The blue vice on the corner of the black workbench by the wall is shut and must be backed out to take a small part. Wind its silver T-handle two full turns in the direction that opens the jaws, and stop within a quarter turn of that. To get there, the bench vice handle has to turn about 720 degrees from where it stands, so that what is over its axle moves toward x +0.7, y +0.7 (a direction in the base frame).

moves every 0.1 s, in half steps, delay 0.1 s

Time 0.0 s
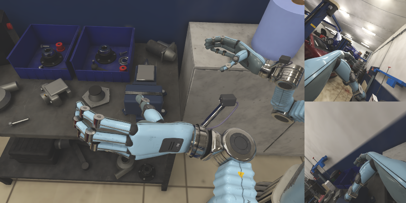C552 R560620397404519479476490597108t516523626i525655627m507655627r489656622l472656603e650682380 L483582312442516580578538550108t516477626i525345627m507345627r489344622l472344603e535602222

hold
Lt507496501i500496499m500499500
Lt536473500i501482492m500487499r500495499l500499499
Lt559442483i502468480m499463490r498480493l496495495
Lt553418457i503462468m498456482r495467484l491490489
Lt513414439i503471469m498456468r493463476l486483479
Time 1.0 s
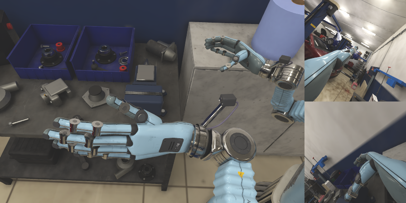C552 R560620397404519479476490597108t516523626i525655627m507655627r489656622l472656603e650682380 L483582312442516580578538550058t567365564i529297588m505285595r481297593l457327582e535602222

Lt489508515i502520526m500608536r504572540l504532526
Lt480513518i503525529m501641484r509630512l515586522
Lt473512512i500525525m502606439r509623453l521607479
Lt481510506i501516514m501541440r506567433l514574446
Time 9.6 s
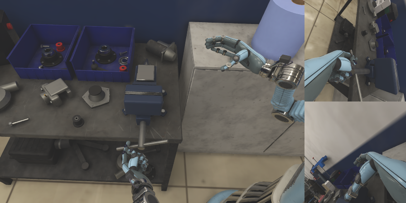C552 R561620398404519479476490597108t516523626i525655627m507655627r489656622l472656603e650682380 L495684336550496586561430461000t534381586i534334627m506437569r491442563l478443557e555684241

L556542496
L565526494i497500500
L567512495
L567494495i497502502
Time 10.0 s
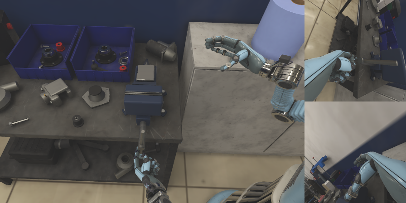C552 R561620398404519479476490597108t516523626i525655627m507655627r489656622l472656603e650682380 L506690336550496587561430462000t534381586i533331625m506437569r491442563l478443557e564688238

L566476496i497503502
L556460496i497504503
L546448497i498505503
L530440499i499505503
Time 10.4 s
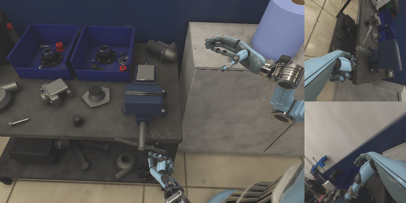C552 R561620398404519479476490597108t516523626i525655627m507655627r489656622l472656603e650682380 L519685335549497587561430463000t534381586i530331625m506437569r491442563l478443557e571689233

R502500499 L516432500i500505503
L498432501i501505503
L481434502i502504503
L464440503i503503502
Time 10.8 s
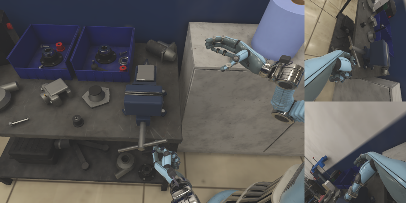C552 R561620398404519479476490597108t516523626i525655627m507655627r489656622l472656603e650682380 L521671334550497587560429463000t534381586i529334627m506437569r491442563l478443557e566686232

L450450502
L438466503501500502500i504501500
L433480503
L433500503i504498499
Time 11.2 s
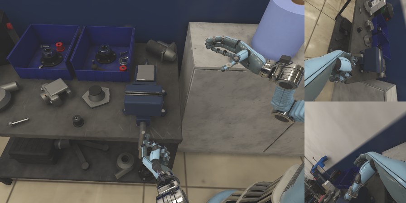C552 R561620398404519479477490597108t516523626i525655627m507655627r489656622l472656603e650682380 L510662335550496587560429463000t534381586i531337629m506437569r491442563l478443557e554680235

L436516503i503497498
L441532503i502496498
L450546502i501496497
L464558500i501495497
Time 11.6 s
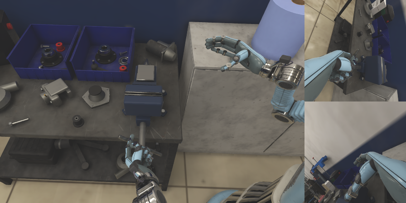C552 R561620398404519479476490597108t516523626i525655627m507655627r489656622l472656603e650682380 L496666335551496586560429462000t534381586i533336629m506437569r491442563l478443557e548678239

L482566499i500495497
L499568498
L515566496i498496498
L530558496i498497498
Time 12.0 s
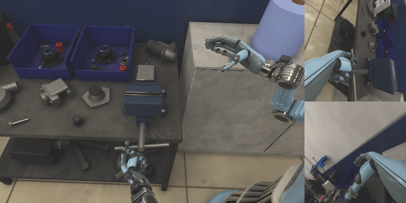C552 R561620398404519479476490597108t516523626i525655627m507655627r489656622l472656603e650682380 L493680335550496586560430462000t534381586i534333627m506437569r491442563l478443557e552682241

L546552497i497498498e551526493
L557538495i497499499e554524487
L565522494i496500500
L567506495
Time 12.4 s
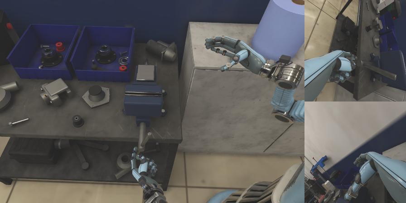C552 R561620398404519479476490597108t516523626i525655627m507655627r489656622l472656603e650682380 L505691335550497587561430462000t534381586i534329624m506437569r491442563l478443557e565688238

L567488495i496502502
L563472496i497503502
L555458495i497505503
L542444497i498507504
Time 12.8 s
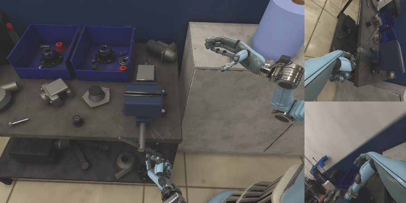C552 R561620398404519479476490597108t516523626i525655627m507655627r489656622l472656603e650682380 L517687334549497587561430463000t534381586i531329624m506437569r491442563l478443557e572689234

L526436500i500506504
L508432501i501506504
L493430501
L476436502i502505503
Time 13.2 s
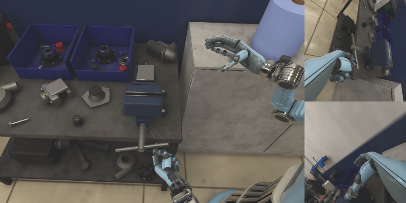C552 R561620398404519479476490597108t516523626i525655627m507655627r489656622l472656603e650682380 L521673333549497587560429464000t534381586i529333627m506437569r491442563l478443557e569687232

L461442503i503504502
L447454504i504502501
L437470504i504501500
L431488504i504499500
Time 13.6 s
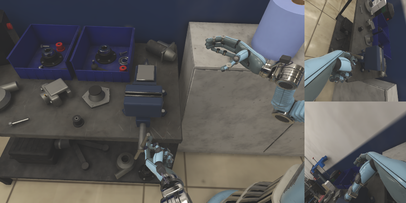C552 R561620398404519479477490597108t516523626i525655627m507655627r489656622l472656603e650682380 L512662333550497587560429463000t534381586i530337629m506437569r491442563l478443557e557681234

L432502501i503498499
L437520502i503497498
L443536502i502497498
L457544501i501495497
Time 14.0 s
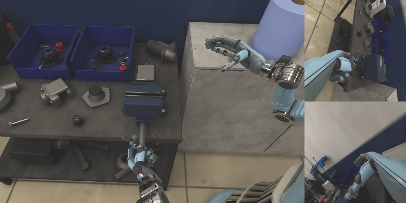C552 R561620398404519479476490597108t516523626i525655627m507655627r489656622l472656603e650682380 L498664334550496586560429462000t534381586i533338630m506437569r491442563l478443557e550678238

L472544500i501494497
L484536500i500494497
L492526499i499495497
L497516500i499496497
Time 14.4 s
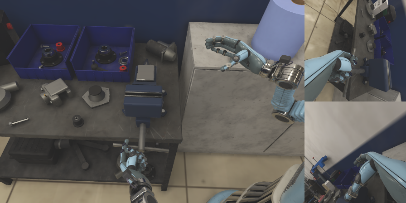C552 R561620398404519479476490597108t516523626i525655627m507655627r489656622l472656603e650682380 L492673334550496586560430462000t534381586i534334628m506437569r491442563l478443557e550680240

Li498496497
Li498497498
hold
Li498498499
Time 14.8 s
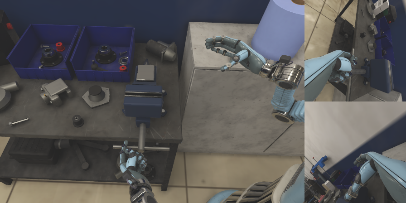C552 R561620398404519479476490597108t516523626i525655627m507655627r489656622l472656603e650682380 L492674334550496587560430462000t534381586i533332626m506437569r491442563l478443557e550680240

L500496490i498499499
L498492478e502498493
L494486461i498500499e502494483
L493484444496500501500i498499500e502486470
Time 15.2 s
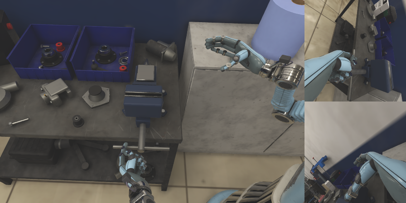C552 R561620398404519479476490597108t516523626i525655627m507655627r489656622l472656603e650682380 L492673331550496587561430462000t534381586i532332626m506437569r491442563l478443557e551680239

L486480434493500503500i500501501
L479478432489502506500
L476480438485502510500i501502501
L476480448483500511500
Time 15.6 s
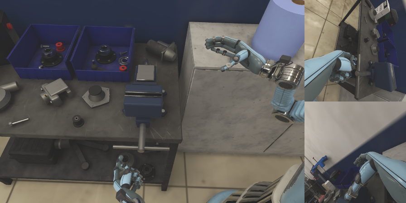C552 R561620397404519479476490597108t516523626i525655627m507655627r489656622l472656603e650682380 L488669316550504587563430467000t534381586i531332626m506437569r491442563l478443557e550675232

L480484462485500510500
L486486476488500507500
L492492486493500503500
L498496494
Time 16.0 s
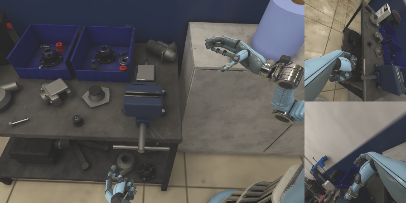C552 R561620398404519479476490597108t516523626i525655627m507655627r489656622l472656603e650682380 L484667309549516586567431475000t534381586i531333627m506437569r491442563l478443557e547669227

L502498499498500501500
hold
hold
L500500500t500502504m500500502
Lt499514520i498504501m500497516r499501505l501500502
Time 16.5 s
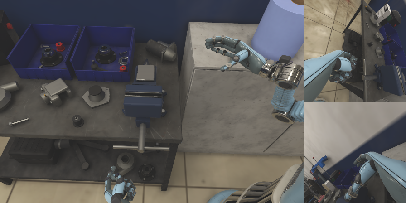C552 R561620398404519479476490597108t516523626i525655627m507655627r489656622l472656603e650682380 L484667308549518585568431475000t534381586i531333627m506437569r491442563l478443557e547668227

Lt493551540i496504500m499473547r499490535l503503520
Lt487574537i494510500m500436556r497450561l500479554
Lt485570521i496507500m500415538r497412551l494430556
Lt489545504i498505500r498420523l491407526
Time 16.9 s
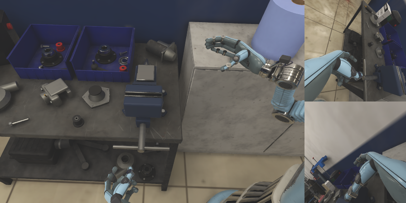C552 R561620398404519479476490597108t516523626i525655627m507655627r489656622l472656603e650682380 L484667308549518585568431475054t525439628i526342628m505395626r488416616l478437600e547668227

Lt494524498r501455499l496430494
Lt497514497m501489497r501482496l499470487
Lr501490497l501490492
Lr500493498l499493495
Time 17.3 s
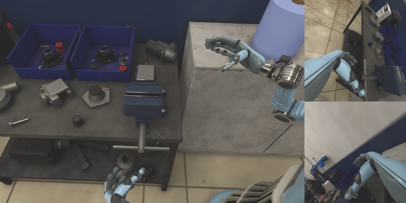C552 R561620398404519479476490597108t516523626i525655627m507655627r489656622l472656603e650682380 L484667308549518585568431475108t516475627i525345628m506347628r489349624l474352609e547668227

Lt500501499l498493495
hold
hold
hold
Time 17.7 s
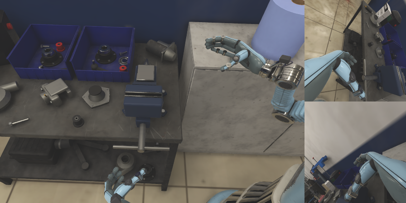C552 R561620398404519479476490597108t516523626i525655627m507655627r489656622l472656603e650682380 L484667308549518585568431475108t516477626i525345628m507345627r489344623l472345604e547668227

hold
hold
hold
hold
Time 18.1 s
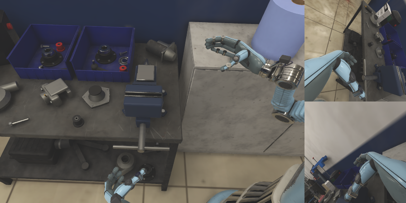C552 R561620398404519479476490597108t516523626i525655627m507655627r489656622l472656603e650682380 L484667308549518585568431475108t516476626i525345628m507345627r489344623l472345603e547668227

hold
hold
hold
hold
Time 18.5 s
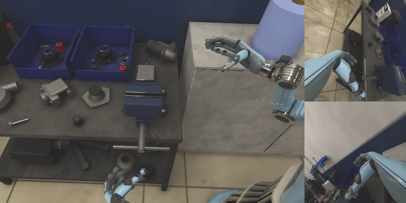C552 R561620398404519479476490597108t516523626i525655627m507655627r489656622l472656603e650682380 L484667308549518585568431475108t516476626i525345628m507345627r489344623l472345603e547668227

done
